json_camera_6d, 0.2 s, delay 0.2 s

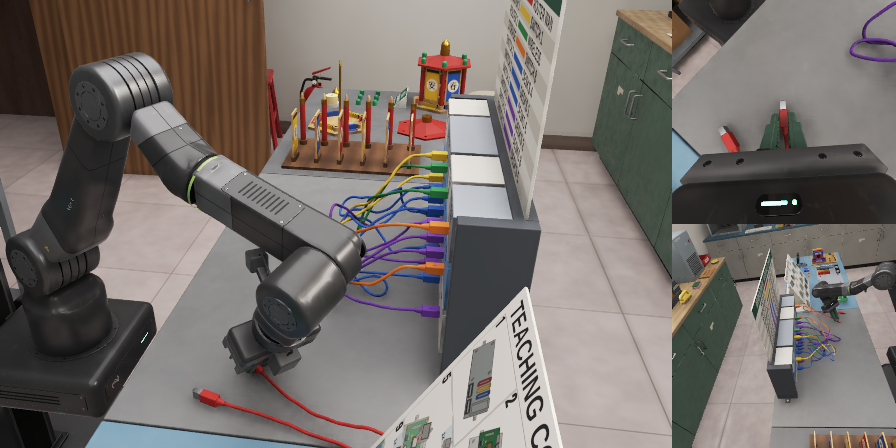R -111 190 846, -32 51 80, 82 -27 50, 12. Base. Camera 591, 0 -88 -48
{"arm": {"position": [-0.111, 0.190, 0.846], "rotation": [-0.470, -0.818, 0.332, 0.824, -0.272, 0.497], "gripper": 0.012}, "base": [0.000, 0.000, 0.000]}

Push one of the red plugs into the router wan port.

{"arm": {"position": [-0.110, 0.178, 0.840], "rotation": [-0.471, -0.813, 0.344, 0.827, -0.270, 0.494], "gripper": 0.000}, "base": [0.000, 0.000, 0.000]}
